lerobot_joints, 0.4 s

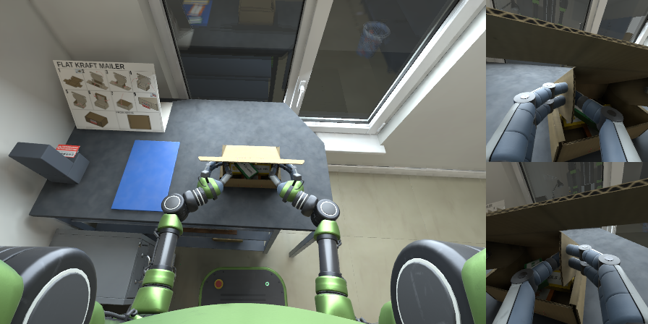R joints 9 -19 98 92 -64 -1, 514 -132 955, 95 26 -15, 25 -96 -9, 0, tips 0 -9 145, 12 6 144, -12 8 145. L joints -1 -17 96 93 -59 -1, 523 75 952, 93 -34 -15, -33 -94 9, 0, tips 0 9 144, 12 -6 144, -12 -8 145. Torso joints 710. Base. Head 0 60. Camera 97 0 1699, 50 0 -87, 0 -100 0
{"right_j1.pos": 9.0, "right_j2.pos": -19.1, "right_j3.pos": 98.0, "right_j4.pos": 91.6, "right_j5.pos": -64.0, "right_j6.pos": -1.0, "right_grip.pos": 0, "right_thumb_x.pos": 0.0, "right_thumb_y.pos": -9.1, "right_thumb_z.pos": 144.5, "right_index_x.pos": 11.5, "right_index_y.pos": 6.3, "right_index_z.pos": 144.2, "right_middle_x.pos": -11.5, "right_middle_y.pos": 8.2, "right_middle_z.pos": 144.9, "left_j1.pos": -0.7, "left_j2.pos": -16.5, "left_j3.pos": 95.6, "left_j4.pos": 92.5, "left_j5.pos": -59.2, "left_j6.pos": -1.0, "left_grip.pos": 0, "left_thumb_x.pos": 0.0, "left_thumb_y.pos": 9.2, "left_thumb_z.pos": 144.3, "left_index_x.pos": 11.5, "left_index_y.pos": -6.2, "left_index_z.pos": 144.2, "left_middle_x.pos": -11.5, "left_middle_y.pos": -8.1, "left_middle_z.pos": 145.3, "t1.pos": 710.1, "forward.pos": 0.0, "left.pos": 0.0, "turn_left.pos": 0.0, "pan.pos": 0.0, "tilt.pos": 60.0}

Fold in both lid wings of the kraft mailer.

{"right_j1.pos": 9.5, "right_j2.pos": -18.2, "right_j3.pos": 92.2, "right_j4.pos": 95.0, "right_j5.pos": -66.6, "right_j6.pos": -9.4, "right_grip.pos": 0, "right_thumb_x.pos": 0.0, "right_thumb_y.pos": -2.0, "right_thumb_z.pos": 140.6, "right_index_x.pos": 11.5, "right_index_y.pos": 0.0, "right_index_z.pos": 142.9, "right_middle_x.pos": -11.5, "right_middle_y.pos": 1.7, "right_middle_z.pos": 142.1, "left_j1.pos": 0.9, "left_j2.pos": -15.8, "left_j3.pos": 89.8, "left_j4.pos": 95.9, "left_j5.pos": -62.7, "left_j6.pos": -9.7, "left_grip.pos": 0, "left_thumb_x.pos": 0.0, "left_thumb_y.pos": 1.9, "left_thumb_z.pos": 140.5, "left_index_x.pos": 11.5, "left_index_y.pos": -0.6, "left_index_z.pos": 142.5, "left_middle_x.pos": -11.5, "left_middle_y.pos": -1.0, "left_middle_z.pos": 142.0, "t1.pos": 710.0, "forward.pos": 0.0, "left.pos": 0.0, "turn_left.pos": 0.0, "pan.pos": -0.1, "tilt.pos": 60.0}
